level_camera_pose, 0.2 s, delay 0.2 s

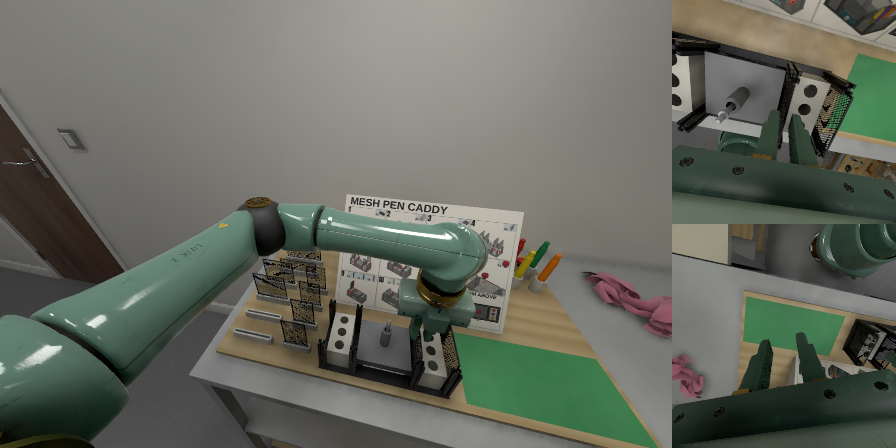R 445 266 118, 0 100 -1, -98 0 -21, 29. L 164 417 242, 0 100 1, 98 0 -21, 13. Base. Camera 546, 0 56 83, 100 0 0
R611566280500600499402500479029 L541604310500600501598500479013 B500500500

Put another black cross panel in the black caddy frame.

L530591316500600501600500500023
